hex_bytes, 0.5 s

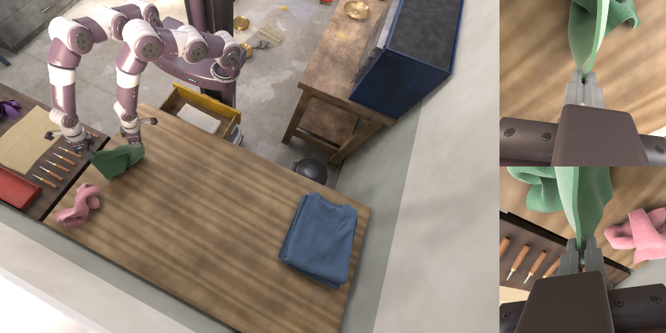R -637 949 407, -10 97 -22, 39 -17 -90, 10. L -442 948 467, -16 98 -12, -27 7 96, 5. Base. Camera 1884, 6 93 36, 100 -7 0

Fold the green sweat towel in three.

83B9134AA69F6ECB24EC97A655C4AB9699C3A0BF44800800800
